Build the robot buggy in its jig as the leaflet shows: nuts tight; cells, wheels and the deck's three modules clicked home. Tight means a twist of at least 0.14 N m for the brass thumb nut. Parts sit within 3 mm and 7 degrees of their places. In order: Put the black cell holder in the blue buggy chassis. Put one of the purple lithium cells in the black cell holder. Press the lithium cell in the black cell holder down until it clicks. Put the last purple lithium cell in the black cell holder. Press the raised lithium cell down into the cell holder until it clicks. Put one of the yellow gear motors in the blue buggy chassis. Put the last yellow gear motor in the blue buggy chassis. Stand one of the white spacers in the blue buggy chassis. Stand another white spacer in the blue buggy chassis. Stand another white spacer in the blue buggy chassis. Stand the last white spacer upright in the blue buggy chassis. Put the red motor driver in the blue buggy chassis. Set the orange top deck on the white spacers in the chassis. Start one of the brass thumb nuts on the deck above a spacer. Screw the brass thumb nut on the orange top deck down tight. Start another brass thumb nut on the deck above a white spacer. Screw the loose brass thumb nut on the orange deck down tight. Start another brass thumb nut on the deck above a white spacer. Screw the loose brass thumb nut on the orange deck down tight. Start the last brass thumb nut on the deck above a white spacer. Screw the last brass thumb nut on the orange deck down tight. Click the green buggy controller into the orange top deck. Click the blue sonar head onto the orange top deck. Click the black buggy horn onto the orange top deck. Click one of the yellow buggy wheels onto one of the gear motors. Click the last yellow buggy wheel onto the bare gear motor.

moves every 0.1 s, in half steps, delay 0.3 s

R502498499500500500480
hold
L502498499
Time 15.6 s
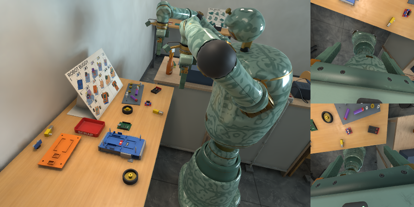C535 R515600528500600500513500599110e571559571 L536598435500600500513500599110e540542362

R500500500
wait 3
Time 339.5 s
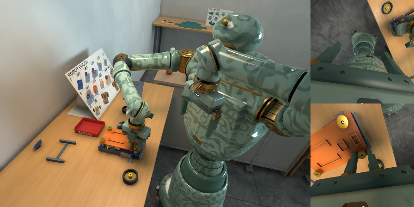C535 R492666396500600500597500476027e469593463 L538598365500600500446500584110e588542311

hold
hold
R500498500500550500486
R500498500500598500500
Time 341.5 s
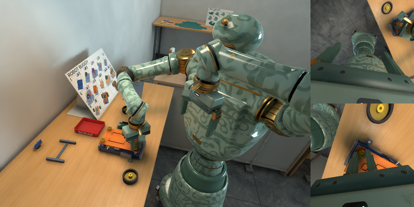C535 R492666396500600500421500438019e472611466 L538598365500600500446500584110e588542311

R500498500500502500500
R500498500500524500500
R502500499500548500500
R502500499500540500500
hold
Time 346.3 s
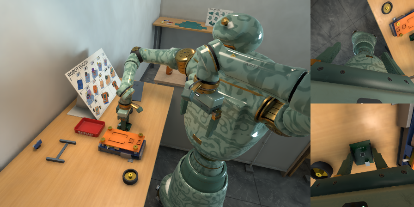C535 R474680448500600500481500402051e484603517 L538598365500600500446500584110e588542311

hold
R500492500
R501482497
R500460496
R500436489502502499500
R499414463
R498406434500504500500e464476450
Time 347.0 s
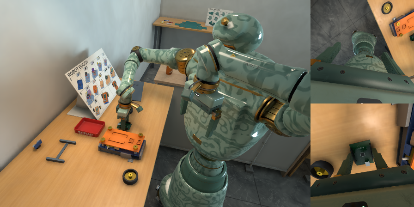C535 R474678447500600500481500402051e484602517 L538598365500600500446500584110e588542311

R494422405500504500500
R492448386500504500500
R494486379
R493514388500504500500
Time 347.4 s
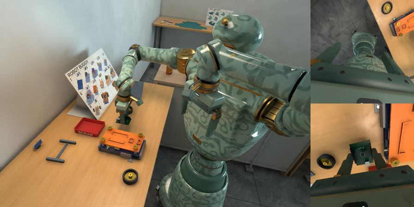C535 R473661438499600500479500402051e478598507 L538598365500600500446500584110e588542311

R496530424
R497534458
R500524485
hold
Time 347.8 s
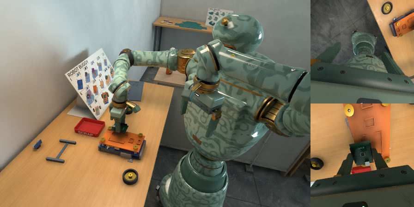C535 R472659414500600501476501403051e471601485 L538598364500600500446500584110e588542311

hold
hold
R498502501
R497504499
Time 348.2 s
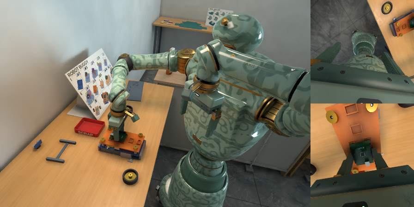C535 R472663411500600501476501403051e471603483 L538598365500600500446500584110e588542311

R499506498
R502504499
R503504501
R503502501497500499500
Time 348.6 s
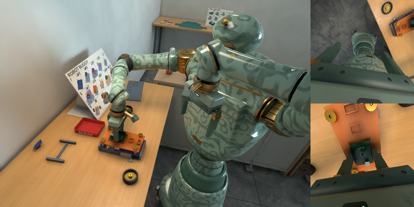C535 R471664411500600501476501403051e471603483 L538598365500600500446500584110e588542311

R502502499
R502502499500500500500
R502502499
R500502500
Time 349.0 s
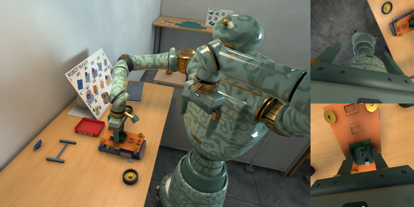C535 R471664411500600500476500403051e471604484 L538598365500600500446500584110e588542311

R500504500
R500508500
R500512500
R500514500
R500518500
R500522500
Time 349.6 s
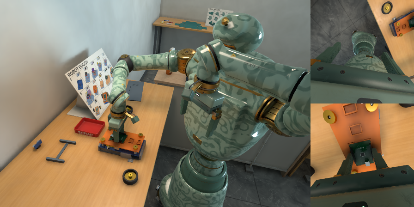C535 R471665411500600500476500403051e471604483 L538598365500600500446500584110e588542311

R500524500
R500526500
R500530500
R500534500
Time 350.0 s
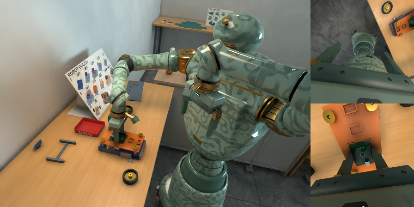C535 R471665411499600500476500403051e471604483 L538598365500600500446500584110e588542311

R499502498
hold
R499502498
L503498501
hold
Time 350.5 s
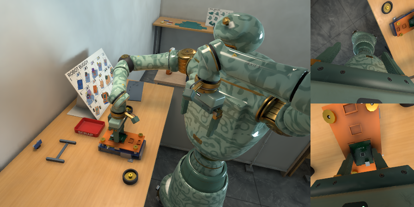C535 R471665411500600500477500403051e471604483 L538598365500600500446500584110e588542311

hold
R500500500500500500500
hold
hold
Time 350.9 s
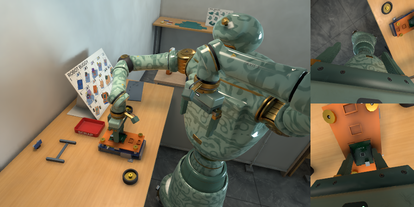C535 R471665411500600500477500403051e471604483 L538598365500600500446500584110e588542311

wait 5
R500500500500500500510
R500500500500500500509
hold
hold
R503494501
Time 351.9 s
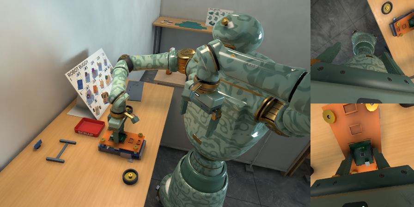C535 R471665411500600500477500403060e471604483 L538598365500600500446500584110e588542311

R503478501500502500500
R503466501
R503476501
hold
R500498500
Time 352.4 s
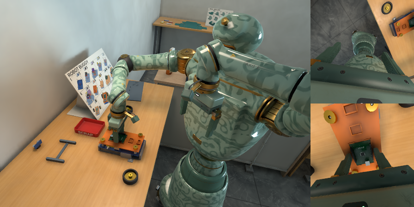C535 R471662411500600500476500403060e470602484 L538598365500600500446500584110e588542311

R500498500500500500468
hold
hold
hold
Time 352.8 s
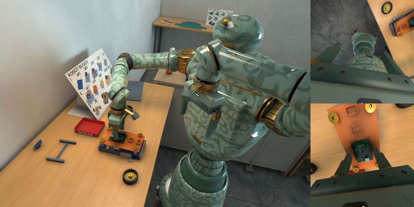C535 R471660411500600500476500403060e470602484 L538598365500600500446500584110e588542311

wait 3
B502500502
B506499505
B511499509
B515498512
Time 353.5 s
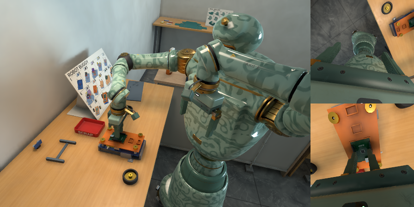C535 R471660411500600500476500403028e470602483 L538598365500600500446500584110e588542311

B518498516
B521497518
B523497520
B525497521
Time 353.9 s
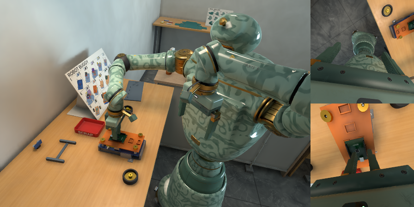C535 R468660405500600500479500402028e463602477 L535598361500600500444500583110e587542308

B526497522
B526497523
B525497522
B525497522
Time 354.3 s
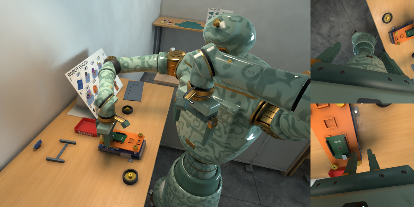C535 R460660393500600500485500401028e451602464 L531598353500600500439500579110e585542304

B524497520
R500500500 B521498518
B517498515
B513498512
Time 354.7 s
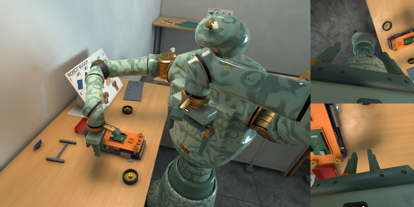C535 R454660380500600500491500400028e440602450 L526598344500600500434500575110e584542299

B510499509
B506499505
hold
hold
